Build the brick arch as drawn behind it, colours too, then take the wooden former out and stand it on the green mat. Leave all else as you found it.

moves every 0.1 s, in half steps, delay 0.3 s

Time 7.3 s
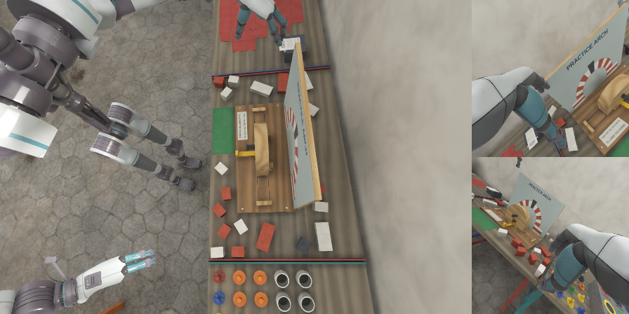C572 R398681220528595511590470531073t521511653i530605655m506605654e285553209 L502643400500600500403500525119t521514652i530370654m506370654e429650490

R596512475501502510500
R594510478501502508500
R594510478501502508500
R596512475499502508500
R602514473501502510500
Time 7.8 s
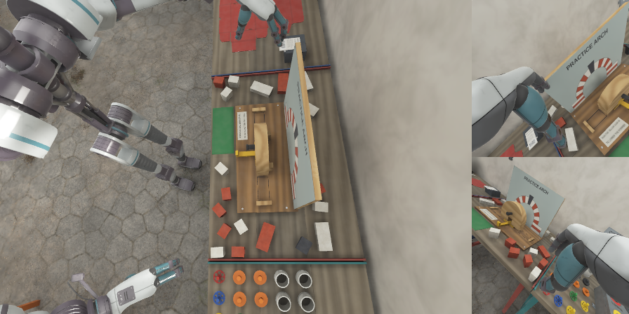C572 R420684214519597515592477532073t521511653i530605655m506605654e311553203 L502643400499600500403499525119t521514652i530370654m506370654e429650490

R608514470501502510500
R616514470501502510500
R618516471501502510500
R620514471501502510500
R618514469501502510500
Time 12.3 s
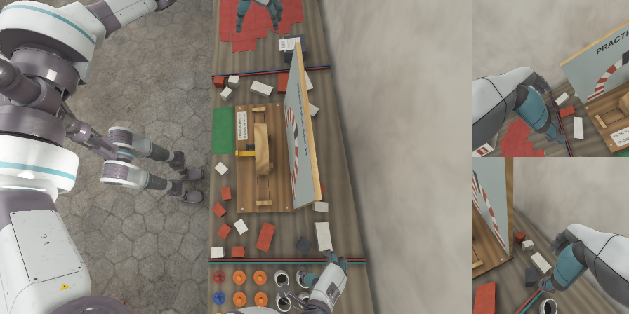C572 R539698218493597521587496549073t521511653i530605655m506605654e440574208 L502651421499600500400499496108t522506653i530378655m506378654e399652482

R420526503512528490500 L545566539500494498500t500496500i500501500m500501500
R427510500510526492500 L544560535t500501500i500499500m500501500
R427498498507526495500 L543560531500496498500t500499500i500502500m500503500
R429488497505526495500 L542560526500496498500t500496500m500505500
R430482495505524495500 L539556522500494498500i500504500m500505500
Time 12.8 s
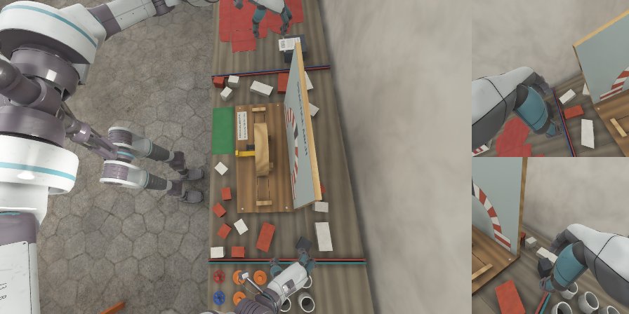C572 R518709220508594532595483526073t521511653i530605655m506605654e414582180 L514669432499600499400499491084t522493653i530389655m506389654e396657482

R432480493503524496500 L537554517t500496500m500502500
R436478492503524496500e377570462 L537552511502496498500t501480499i500513499m500507499
R438480492503522496500e379578471 L537554511502496498500t499500500i500501500m500501500
R444482495503520496500e377606482 L537552509500496500500t499503500i500499500
R449486500502518498500e381632495 L533548508500496500500t499509500i500495500
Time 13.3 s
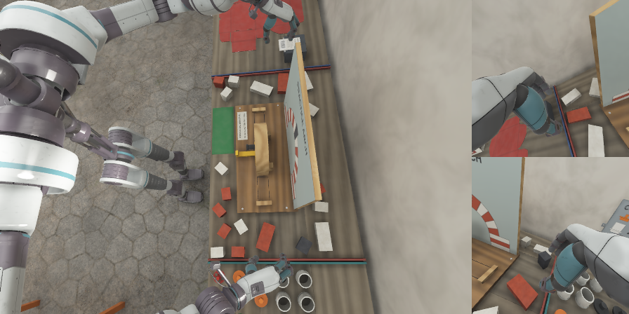C572 R501705219520593532598478503073t521511653i530605655m506605654e379601161 L524684438499600499401499488074t522489653i530394655m506395654e397663479

R451486499502518498500e393630508 L531540506500496498500
R453484499503518496500e407610517 L529540508m500499500
R454496497502520500500e423584518 L535554507500496500500
R462506507504520503500e447574520 L550572504500494500500
R481522515503518505500e481552515 L557578499500494498500
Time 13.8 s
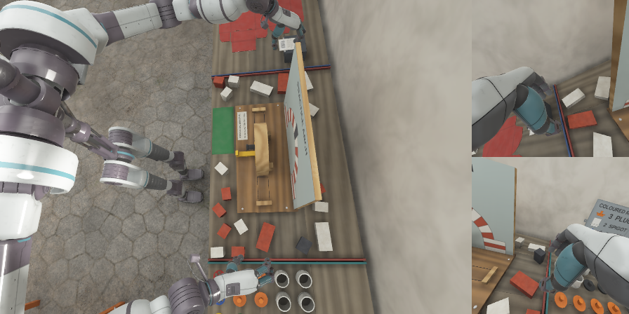C572 R487700218528591529596475483073t521511653i530605655m506605654e344633158 L533697441499600500401499484073t521489653i530395655m506395654e402668473

R506538520505512507500e522522504 L553572492502494498500
R524544521505506507500e550496495 L545556488
R531544520505504507500e558498497 L540550485500496498500
R529546520504504509500e552518504 L535550486500496498500
R529544520504504509500e535558517 L533548486500496498500
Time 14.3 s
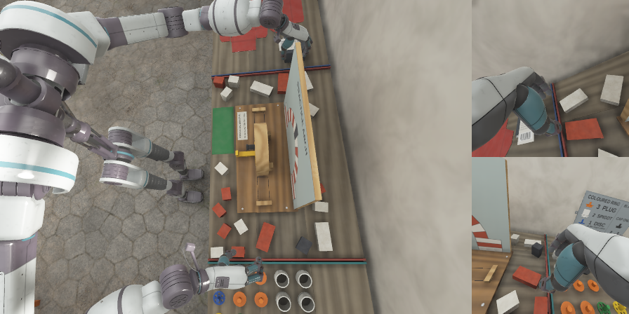C572 R483704221529591528593479471073t521511653i530605655m506605654e339645161 L544713441499600500402499480074t521489653i530395655m506395654e408673465

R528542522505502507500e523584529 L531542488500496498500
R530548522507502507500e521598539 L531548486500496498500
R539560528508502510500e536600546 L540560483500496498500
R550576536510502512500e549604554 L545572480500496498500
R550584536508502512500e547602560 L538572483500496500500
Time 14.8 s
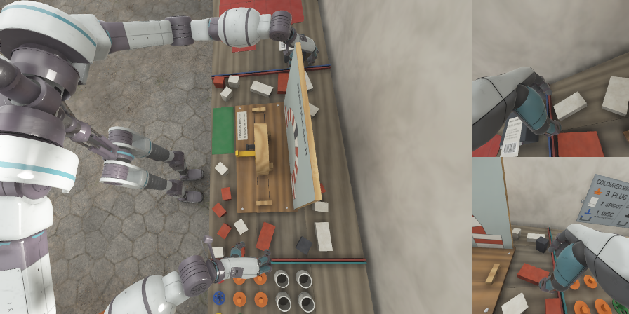C572 R491716227523592531594487467073t521511653i530605655m506605654e351654164 L553725437499600499403499477074t521489653i530395655m506395654e415677456

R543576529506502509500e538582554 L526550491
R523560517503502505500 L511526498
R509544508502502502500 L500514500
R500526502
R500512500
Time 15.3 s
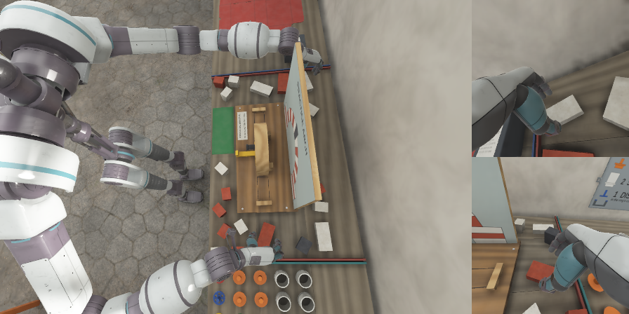C572 R502735234515592537594499465073t521511653i530605655m506605654e361678177 L562740434499600499403499474074t521489653i530395655m506395654e423680445

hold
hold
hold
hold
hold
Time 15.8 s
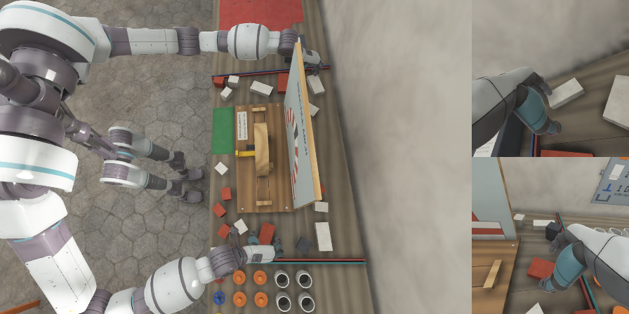C572 R502740235514592538594500465073t521511653i530605655m506605654e362682180 L561741434500600500403500474074t521489653i530395655m506395654e423681445

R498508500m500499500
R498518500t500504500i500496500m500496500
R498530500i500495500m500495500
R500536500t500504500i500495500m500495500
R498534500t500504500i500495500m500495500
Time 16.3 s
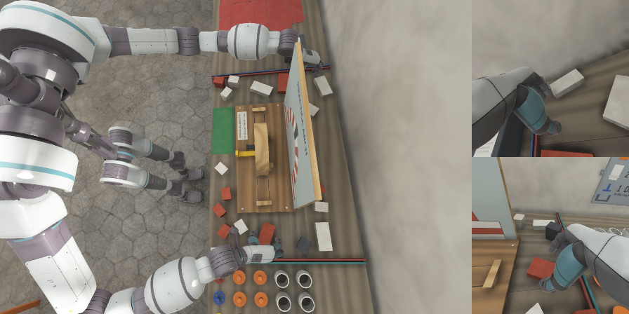C572 R502741235514592538594500465071t521512653i530604655m506603655e362682180 L561741434500600500403500474074t521489653i530395655m506395654e423681445

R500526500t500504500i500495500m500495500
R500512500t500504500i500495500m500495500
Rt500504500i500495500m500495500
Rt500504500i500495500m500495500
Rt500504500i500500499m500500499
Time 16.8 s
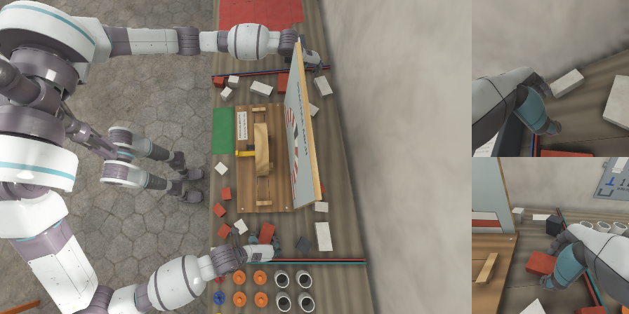C572 R501748235514591538594500465058t521518653i530596655m506596655e362685182 L561741434500600500403500474074t521489653i530395655m506395654e423681445

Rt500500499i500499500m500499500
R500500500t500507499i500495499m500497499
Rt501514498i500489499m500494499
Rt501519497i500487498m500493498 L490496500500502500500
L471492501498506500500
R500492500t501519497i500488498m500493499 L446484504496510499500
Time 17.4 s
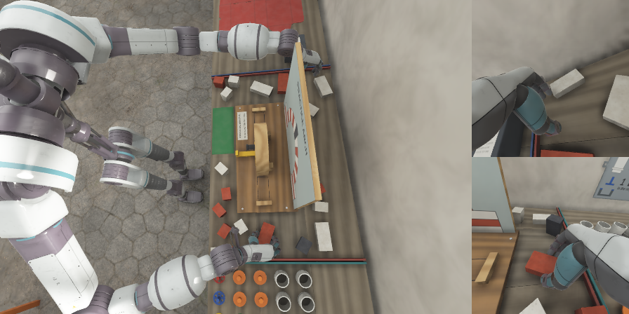C572 R501748235515592538594500465050t521521653i530592654m506592654e362685182 L561741434500600500403500474074t521489653i530395655m506395654e423681445

R497482504498498500500 L421476507494516499500
R493460513496488499500 L405468508492520498500e412496585
R489438526494476501500 L395464508490522500500
R484422542489462504500e530438463 L391464507490522500500
R476414559483448505500 L391464507490524500500
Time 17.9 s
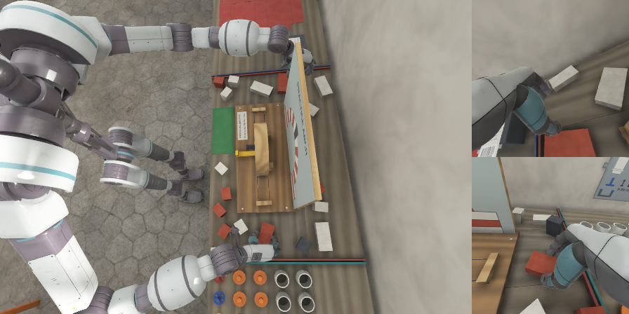C572 R501746235514592537594499466049t521522653i530591655m506591655e362684182 L550737434501600498402500483074t521489653i530395655m506395654e413682453

R473412566481440502500 L391466507489524502500
R470416570482438501500 L391468507489524504500
R474426562484444501500 L391466507489524504500
R478440549488456500500 L391466507489524504500
R486462530494472501500 L395468508489522504500
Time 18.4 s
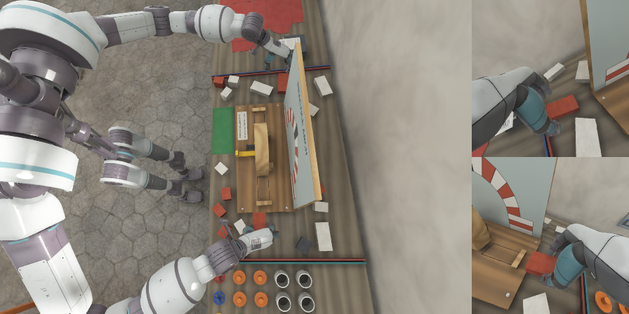C572 R496727247500596527600499505049t521522653i530591655m506591655e369670173 L523728436500600490400501502074t521489653i530395655m506395654e389677474

R493484513 L397470505489522504500
R499494504500496500500 L412472503491518502500e438420549
L432478503493514503500
L456488504495510503500
hold
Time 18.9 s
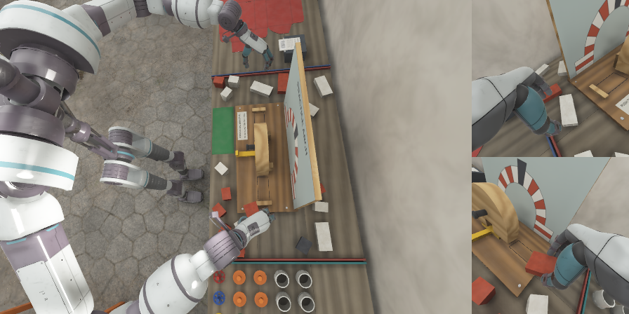C572 R492717256494598519595500531049t521522653i530591655m506591655e376663171 L494719437496598483403500523074t521489653i530395655m506395654e365657492

hold
R500500500t503519497i499488498 L500502500498500502500
hold
hold
hold
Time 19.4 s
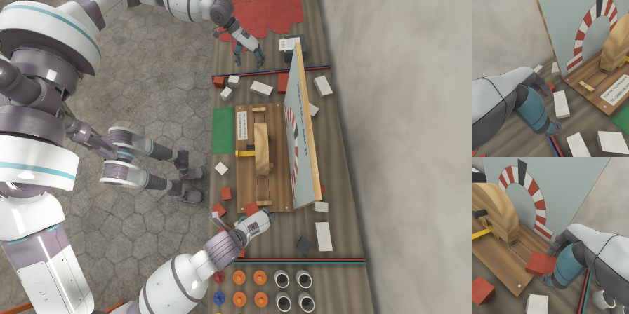C572 R492717256494598519595500531049t521522653i530591655m506591655e376663171 L489717437494598481404500527074t521489653i530395655m506395654e361651495

hold
B504500500
B516501500
B529502500
B534502499
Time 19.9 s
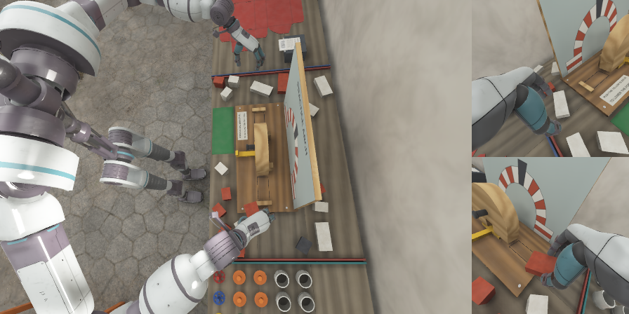C572 R492717256494598519595500531049t522522653i529591655m505591655e376663171 L488717437494598481404500527074t521489653i530395655m506395654e361651495

B526501499
hold
hold
Rt500519497m501493498
hold
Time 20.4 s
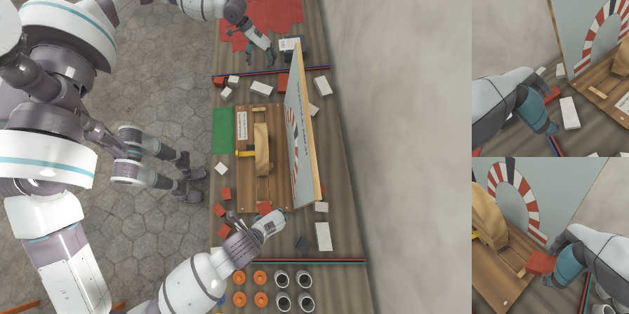C572 R506718256493598518595501531049t522522653i529591655m505591655e388663172 L503719438493598481404499527074t521489653i530395655m506395654e373651496

hold
hold
hold
hold
hold
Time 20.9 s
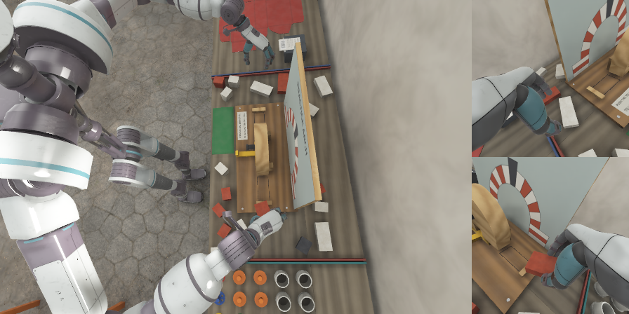C572 R503717256494598519595500531049t521522653i529591655m506591655e387663172 L500717438494598481404500527074t521489653i530395655m506395654e373651496

hold
E499501
L504502501 E486513
R502498500 E465533
E448549
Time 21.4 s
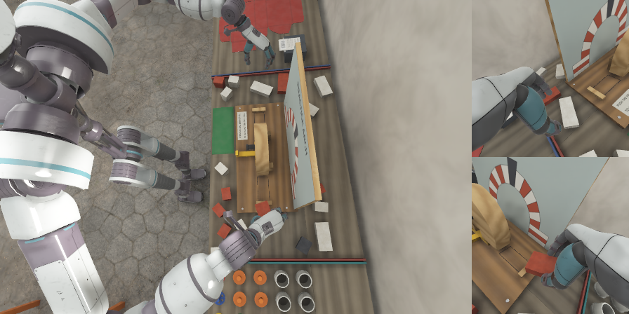C572 R503717256494598519595500531049t521522653i530591655m506591655e388663172 L500717438494598481404500527074t521489653i530395655m506395654e373651496

E449548
hold
hold
hold
hold
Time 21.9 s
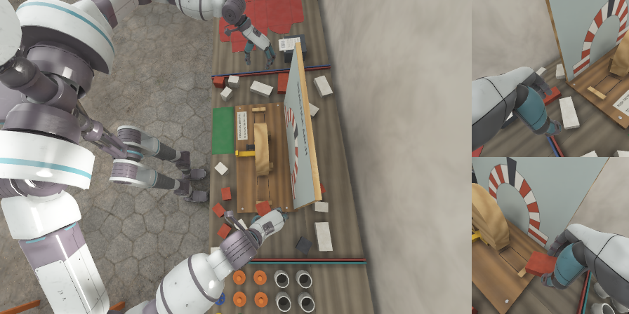C572 R503717256494598519595500531049t521522653i530591655m506591655e388663172 L501717438494598481404500527074t521489653i530395655m506395654e373651496

hold
hold
hold
L502504496502512498500
L504510494506526498500
L506516490510542496500
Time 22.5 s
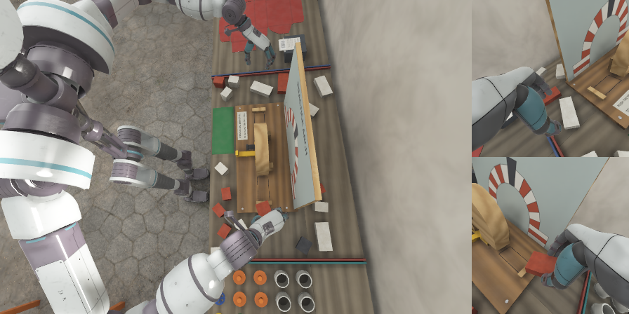C572 R503717256494598519595500531049t521522653i529591655m506591655e388663172 L501717438494598481404500527074t521489653i530395655m506395654e373651496

L508518486512554494500
L505522484512562492500
L507524482512566490500
L507524482512568488500
L505526482510568488500
